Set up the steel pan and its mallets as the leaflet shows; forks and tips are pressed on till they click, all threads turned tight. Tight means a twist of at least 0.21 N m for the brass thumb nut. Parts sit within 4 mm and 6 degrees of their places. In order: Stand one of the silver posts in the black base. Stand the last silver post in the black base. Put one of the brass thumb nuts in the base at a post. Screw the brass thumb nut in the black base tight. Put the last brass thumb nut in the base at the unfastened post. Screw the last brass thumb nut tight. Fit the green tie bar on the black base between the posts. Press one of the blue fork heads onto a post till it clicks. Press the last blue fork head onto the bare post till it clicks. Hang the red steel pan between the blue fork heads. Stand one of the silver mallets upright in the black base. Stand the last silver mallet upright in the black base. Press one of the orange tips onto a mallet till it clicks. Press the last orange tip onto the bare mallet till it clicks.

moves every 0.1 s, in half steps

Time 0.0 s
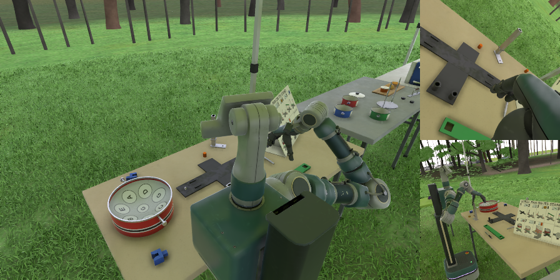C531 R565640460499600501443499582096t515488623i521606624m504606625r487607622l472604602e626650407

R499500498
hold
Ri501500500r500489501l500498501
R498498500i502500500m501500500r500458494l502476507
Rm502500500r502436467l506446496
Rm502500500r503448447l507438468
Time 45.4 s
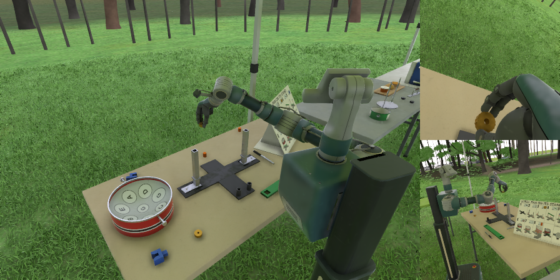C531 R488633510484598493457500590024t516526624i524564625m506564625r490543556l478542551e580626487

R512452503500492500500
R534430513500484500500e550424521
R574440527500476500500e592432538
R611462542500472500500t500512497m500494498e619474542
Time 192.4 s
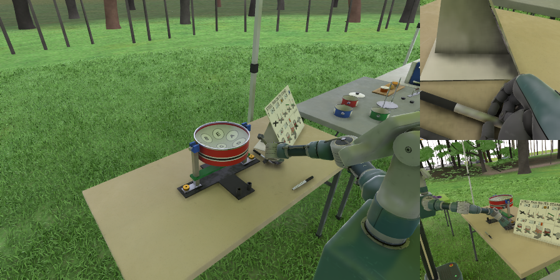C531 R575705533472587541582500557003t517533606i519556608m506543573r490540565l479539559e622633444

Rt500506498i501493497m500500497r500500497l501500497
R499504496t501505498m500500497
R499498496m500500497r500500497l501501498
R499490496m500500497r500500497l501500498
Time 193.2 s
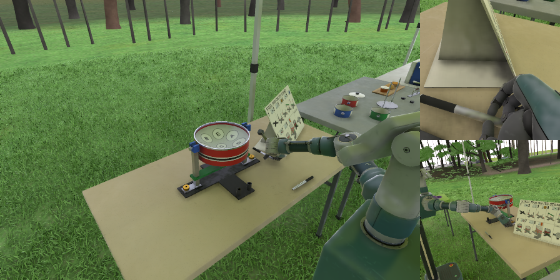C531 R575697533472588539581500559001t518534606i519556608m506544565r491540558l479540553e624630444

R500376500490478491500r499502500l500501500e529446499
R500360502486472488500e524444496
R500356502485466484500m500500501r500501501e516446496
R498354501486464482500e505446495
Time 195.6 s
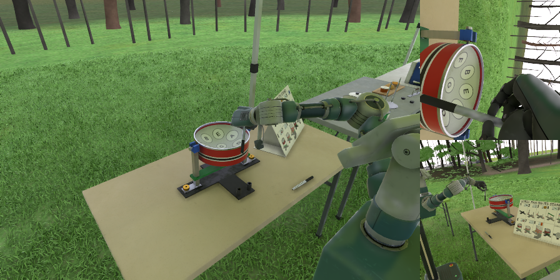C531 R530622472520563575404497528002t518534606i519556608m507545563r490543557l478542551e624590438

R487630464531448493500
R494638476526454496500
R499636487521462499500t500504498i501494497r499500499l500500499
R502624492516470502500t500503498e529574509
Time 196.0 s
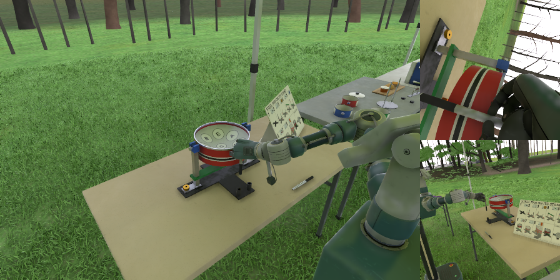C531 R528650469497548588400498498002t518534606i519556608m507545563r490543556l478542551e631605442

R503600495512480503500t500502498i501495497e519556505
R503574497506488501500t500501499i501497498m500500501r500500501l501499501
R500540498m500499502r500500502l501499502
R500512498502498500500m500499503r500499503
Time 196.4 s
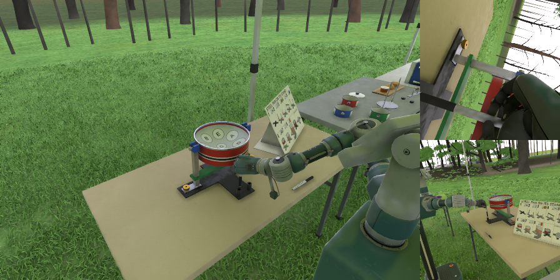C531 R528663469490544589401497490001t518534606i519556608m507544564r490542557l478541552e633614443

Rl501500502
hold
R498498500
R494504499498500501500
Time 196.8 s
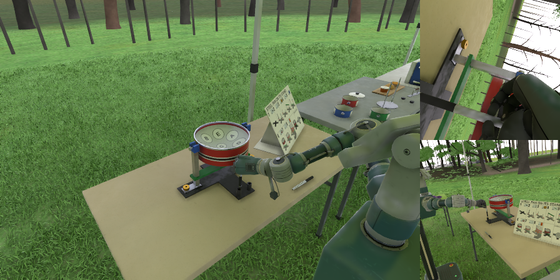C531 R528663469489544589401497490001t518534606i519556608m507544566r490542559l479541553e633615443

R491512496496500501500
R493514494496500501500
R497512495
R499510496
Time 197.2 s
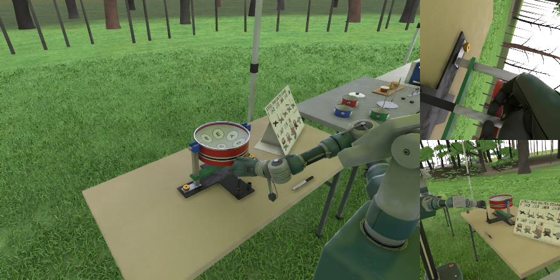C531 R527666468489546588401496490001t518534606i519556608m507544566r490542559l479541553e632616443

R500510498
R500510498
R500510498
hold
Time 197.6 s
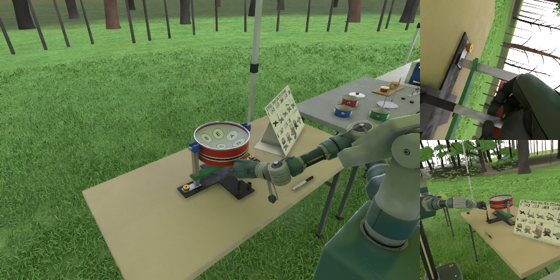C531 R527668468489546588401496490001t518534606i519556608m507544566r490542559l479541553e632617443

hold
hold
hold
hold
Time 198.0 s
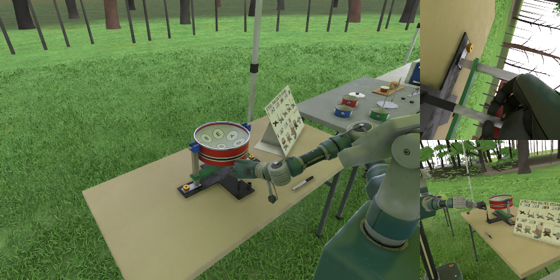C531 R527668468489546588401496490001t518534606i519556608m507544566r490542559l479541553e632618443

R499508496
R499518496
R499526498
R500524498
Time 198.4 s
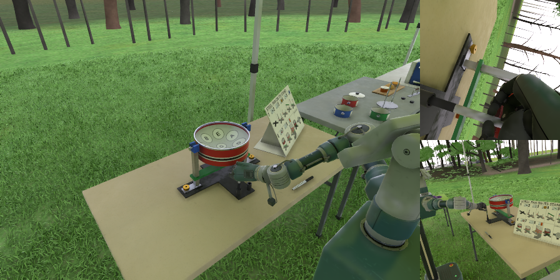C531 R527673468489546588401496490001t518534606i519556608m507544566r490542559l479541553e631619443

R501520496
R501514496
hold
R499500498
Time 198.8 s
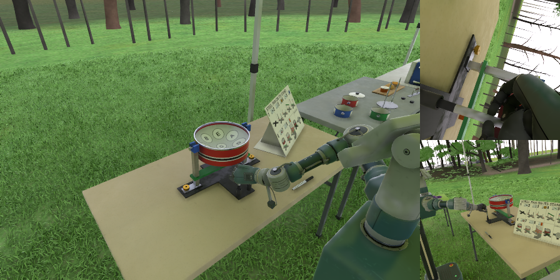C531 R527675468489546588401496490001t518534606i519556608m507544566r490542559l479541553e631621444

hold
hold
Ri500497499m500500501
R501498496t500500499i500499500
R501496496t500499500i500501500m500500499
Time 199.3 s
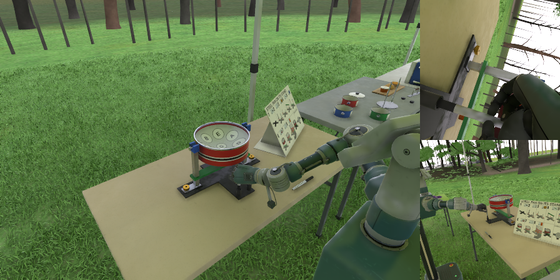C531 R527675468489546588401496490001t518534606i519556608m507544566r490542559l479541553e631621444

R499496496t500498500i500501500m500500499
R500496494t500498500i500502499e500496500
R500494492t500497500i500503499e498494500
R501488488t500495501i500507500m500500502r500500501l500500501e498490500
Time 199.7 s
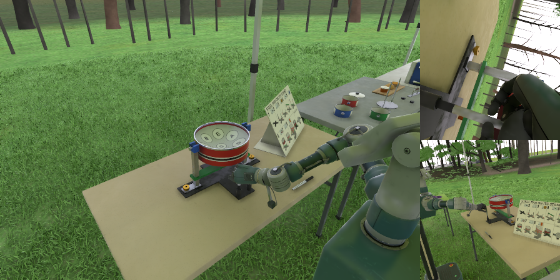C531 R527674468489546588401496490005t518531606i519558608m507544565r490542559l479541553e631620444

R503480480t499490500i499512500m500499505r500500502l500498503
R504458468t498489500i498514500m500500506r500501503l500499504
R506434460m500500506r500501503
R503402472r500500502l501499503
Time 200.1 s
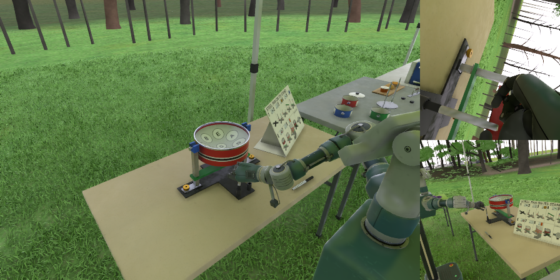C531 R528666462489546588401496489023t516520606i517573608m507544571r490542562l478540557e632617443

R501380488t500499500i499502500r500500502l501499502e520440486
R499376498m500500501e518436484
R499386498r500499501l500500501e517444484
R499406498r500499501
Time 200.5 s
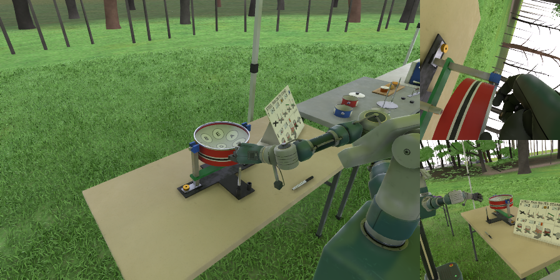C531 R528642461489546588401496489025t517519606i516574608m507544574r490542564l479539559e635605440

R500430498
R500462498r500499501
hold
Rr500499501
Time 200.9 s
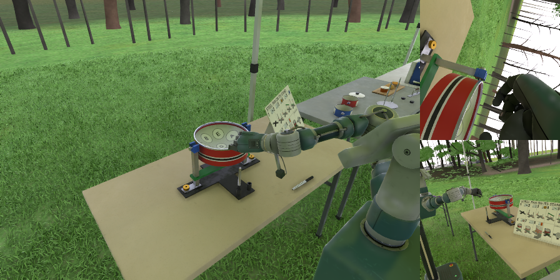C531 R528633461489546588401496489025t517519606i516574608m507544574r490540565l478539559e636601439

R499500498
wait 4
R499500496
hold
hold
hold
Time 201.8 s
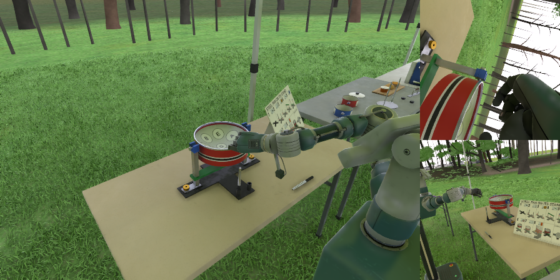C531 R528633461489546588401496489025t517519606i516574608m507544574r490540566l478539559e636601439

B503498496
B511490484
R500500500 B521479466
B531468449
